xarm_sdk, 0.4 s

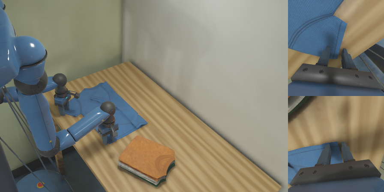R 408 -189 815, 0 0 -100, -100 0 0, 35. L 317 144 814, 1 0 -100, -83 -56 -1, 37. Base. Camera -148 -1115 2016, 49 59 -64, 80 -60 6
right.set_servo_cartesian([407.7, -188.8, 814.8, 179.9, 0.0, -90.2])
right.set_gripper_position(314)
left.set_servo_cartesian([317.0, 144.5, 814.5, -179.4, -0.3, -56.1])
left.set_gripper_position(339)
base.move(0.0, 0.0, 0.0)

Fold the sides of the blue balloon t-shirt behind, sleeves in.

right.set_servo_cartesian([408.7, -189.4, 813.4, 179.8, 0.1, -90.2])
right.set_gripper_position(214)
left.set_servo_cartesian([319.3, 146.1, 814.4, -179.8, -0.1, -56.1])
left.set_gripper_position(230)
base.move(0.1, 0.1, 0.0)
